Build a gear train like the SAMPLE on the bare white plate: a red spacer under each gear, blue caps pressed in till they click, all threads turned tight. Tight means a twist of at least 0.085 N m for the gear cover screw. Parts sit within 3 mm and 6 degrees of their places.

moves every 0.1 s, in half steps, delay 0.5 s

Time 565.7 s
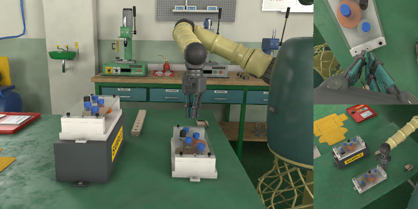C515 R538573507500600501419500559009e536492626

hold
hold
hold
hold
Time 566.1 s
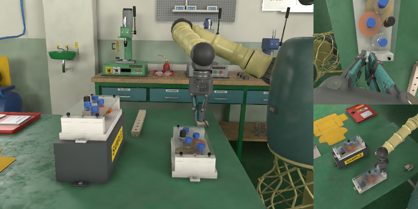C515 R542572499500600501407500538009e532493616

R500502502
hold
hold
hold
R503510503
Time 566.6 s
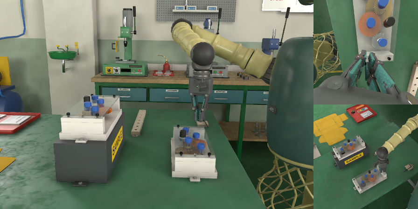C515 R542572499500600501408500538009e532493616

R506522508
R504524509
R503518505
R502510500
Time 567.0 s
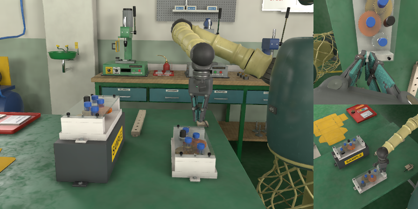C515 R542573499500600501408500538009e532493617

hold
hold
hold
R500500502
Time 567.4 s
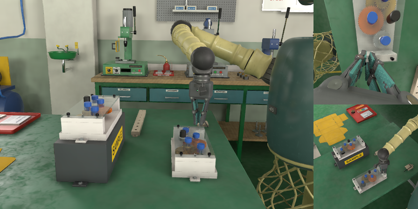C515 R542577501500600501408500538009e531495618

R500502502
R500506500
R500510498
R500512498
R500510500
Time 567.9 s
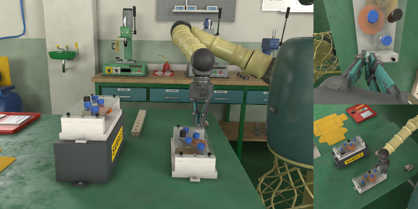C515 R542578501500600501408500538009e531495618

hold
hold
R498504502500526500500e501500504
R495504503500556500500
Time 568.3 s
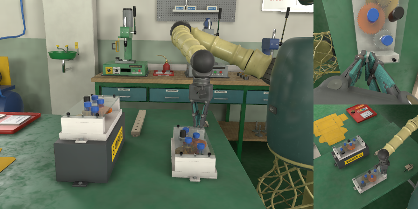C515 R542579501500600501408500538009e531496618

R495504505500580500500
R494502507502596500500
R496502509502604500500
R496502509502606500500
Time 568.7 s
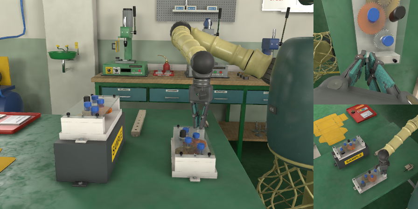C515 R542580501500600501409500541009e530496617

R498502510502606500500
R500502510502606500500e515468497
R502502509502606500500
R502502509502606500500
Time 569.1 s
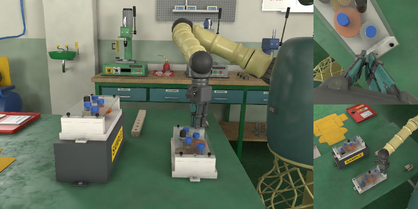C515 R541580502500600500451500587009e532492618

R505502507502606500500
R505502505502606500500
R505500503502606500500
R506500501502606500500
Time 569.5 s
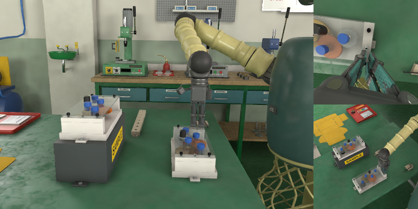C515 R541580504500600500531500595009e536485618

R506500501500606500500
R506500499500606500500
R505498497502606500500
R505498495502606500500
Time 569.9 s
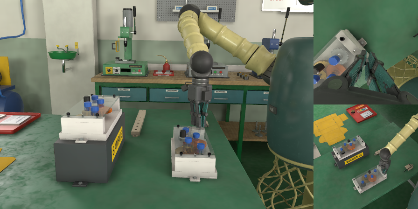C515 R542580505500600500590500543009e540475615

R504498493502606500500
R502496492502608500500
R500496492502610502500e551432440
R498496489502612502500e557430431
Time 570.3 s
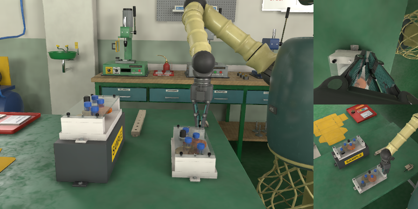C515 R544580506501600500593499464009e546465611

R496496491502612502500e559434427
R494494490502610502500e562438424
R494494492502604502500e562444424
R493494494501586504500e553454436
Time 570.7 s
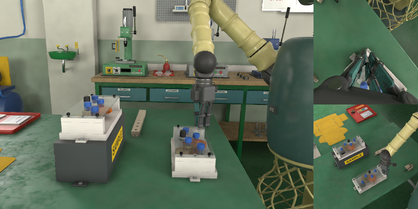C515 R546580504501600501536500407009e553453601

R493492496501562504510e533474464
R494492499502530502507
hold
hold
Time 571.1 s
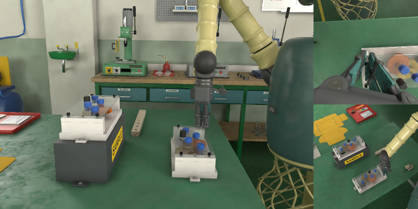C515 R546581502502600500446501416009e568437582

R502502498500500500500
R500502498
hold
hold
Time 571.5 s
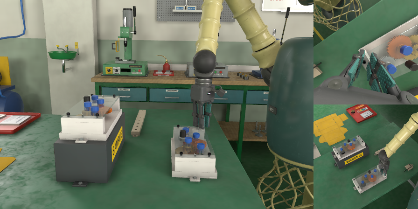C515 R544580502500600500424501435016e571434578

R502500500
R503500503500496500500
R503500503500472500500
R503500503500444500500
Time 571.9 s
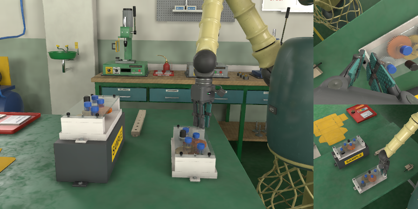C515 R545580501500600500424501435016e572434578

R503500505500416500500
R504500509500396500500
R502500509500388500500
R500500508500386500500e448560566
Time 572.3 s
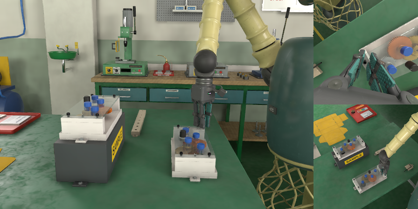C515 R545580502500600500427501431016e572434578

R498502508500388500500e454560559
R496502507500390500500e457562556
R494500507500392500500e460560548
R493500505500394500500e464556541
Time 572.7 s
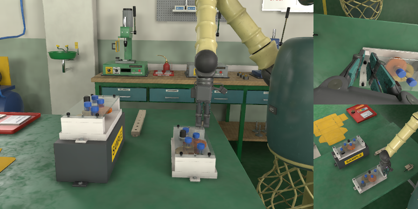C515 R546580503500600501487501401016e562442591

R493502503500396500500
R494502501500396500500
R494500501500396500500
R492500498500396500500
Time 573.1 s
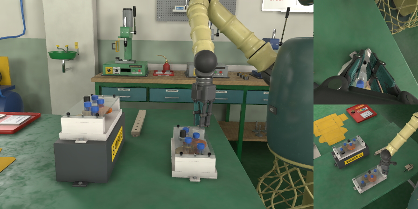C515 R545579505500600501574501433016e550459607

R493500496500396500500
R493500496500396500500
R495500495500396500500
R495502493500396500500
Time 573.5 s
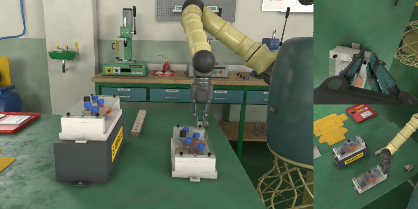C515 R543580506500600500600500498016e544468613

R498502491500396500500
R498500491500394500500
R500500492500394500500
R502500492500396500500
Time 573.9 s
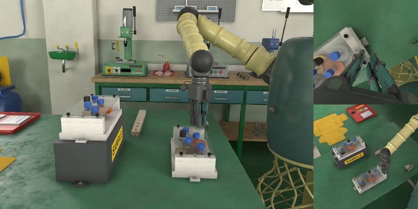C515 R542579505500600500571500570016e539478617

R502500492500396500500e484540500
R504500493500406500500
R505500495500422500500
R505500497500448500484
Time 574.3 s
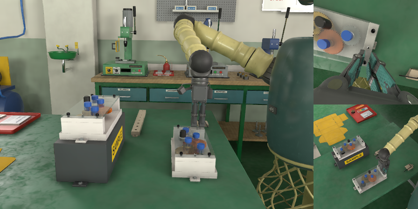C515 R541579503500600500498500600016e535487618

R503500497500478500500
hold
R498500500500500500500
R498500500500514500500
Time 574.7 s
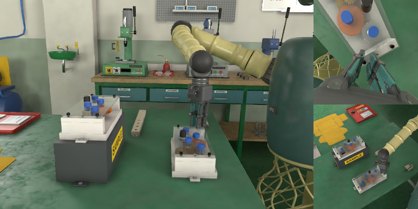C515 R541579502500600501431500572016e532495618

R498500502500540500500
R495500503500566500500
R495500505500590500500
R496500507502602500500
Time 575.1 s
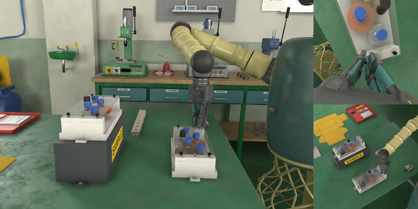C515 R542579502500600501420500559009e531497618

R496500507502606500500e515468499
R498500508502606500500e515468499
R500500508502604500500
R500498508502604500500
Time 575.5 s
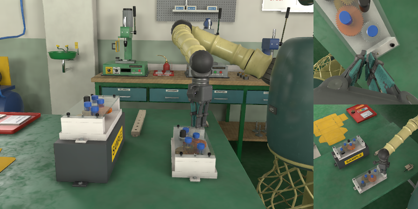C515 R542579502501600500447500585009e532494618

R502498509502602500500
R505498507502602500500
R505498507502602500500
R507498506502602500500
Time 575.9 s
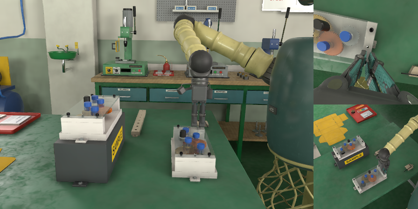C515 R541580504501600500524500597009e535487618

R507498504502604500500
R507498504502606500500
R508498502502606498500
R508498500502606498500
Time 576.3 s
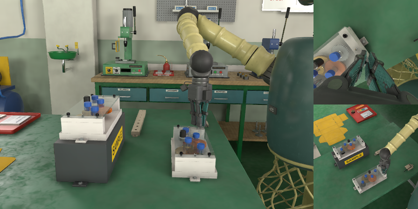C515 R542580505501600500585500552009e539478617

R509498498502606500500
R507496495502606500500
R505496495502608498500
R506496493500610500500
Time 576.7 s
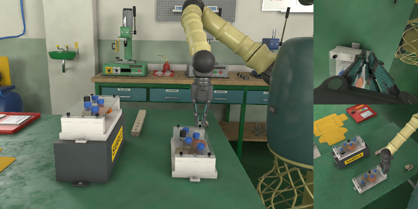C515 R544580505500600500597500475009e545468613

R502496492500612502500
R500496492502612500500
R497496493502612500500
R497496493502612500500
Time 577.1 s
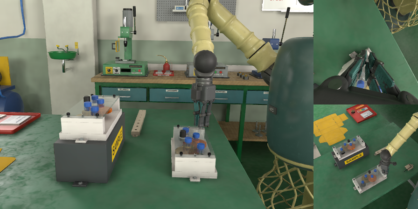C515 R545580504500600500549500413009e551456604

R495496495502600502500
R495496497502580502500e534472456
R496496499502554502510
R498496500500526500508e508494492
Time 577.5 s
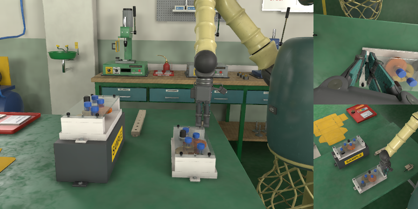C515 R546580502501600500466501406008e561444592

hold
hold
hold
hold
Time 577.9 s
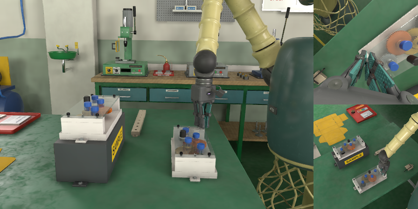C515 R545580501500600500414500450008e571435579

R504500501500472500500
R505500503500444500500
R503500505500418500500
R505500507500398500500
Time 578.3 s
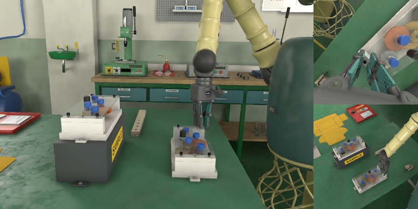C515 R544579501500600500410500456016e572434578

R505502507500392500500
R502502509500390500500
R500500508500390500500
R498500508500390500500
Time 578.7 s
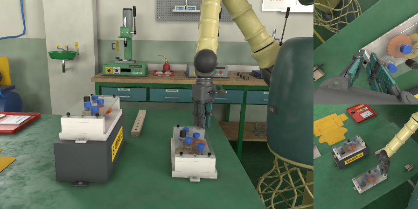C515 R545579502500600500427501432016e568436582

R496502507500392500500
R497502505500394500500
R495502505500394500500
R493502505500394500500
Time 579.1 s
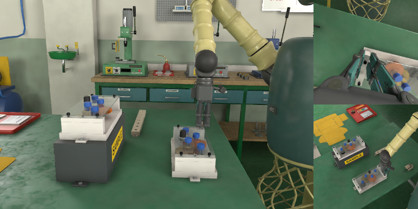C515 R546579504500600501503501400016e556449597

R493502503500396500500
R492500500500398500500
R492500498500400500500
R492500498500400500500
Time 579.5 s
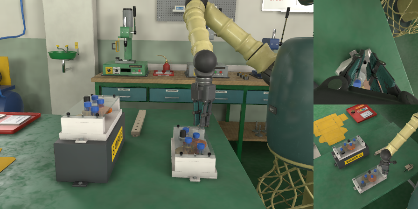C515 R545579505500600501576501435016e548462609

R495502497500400500500
R495502495500400500500
R495500493500400498500
R495500493500398500500
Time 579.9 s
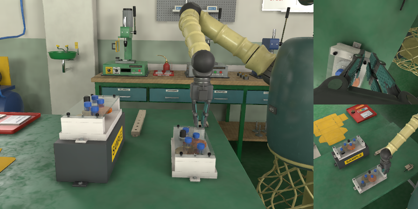C515 R543579506500600501600500509016e542473615

R497502493500398500500
R500500492500400500500
R500500490500400500500
R502500492498398500500e485540505
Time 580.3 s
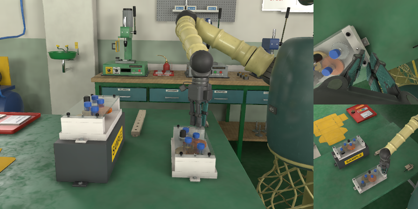C515 R542580505500600501565500576016e537482618

R504500493498396500500e485540503
R505502495500408500500e488528499
R505502495500428500484
R503500495500456500500
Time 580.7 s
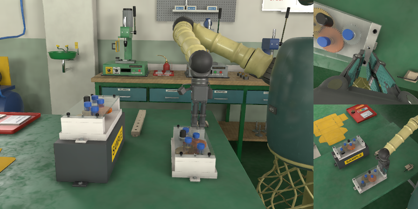C515 R541580503500600501493499600016e534490619

R500500498500482500500
hold
R500500500500502500500
R498500502500520500500
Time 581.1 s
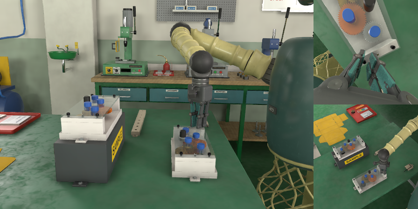C515 R542580502500600500428500570016e531498619

R498500502500544500500
R497500503502572502500
R497500505502594500500e510474500
R496500507500602500500
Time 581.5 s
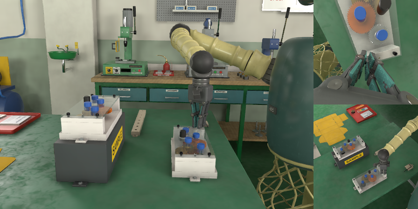C515 R542580502501600500419500559008e530499619

R498498508500602500500
R500498508502600500500
R500498508502600500500
R502498509502600500500
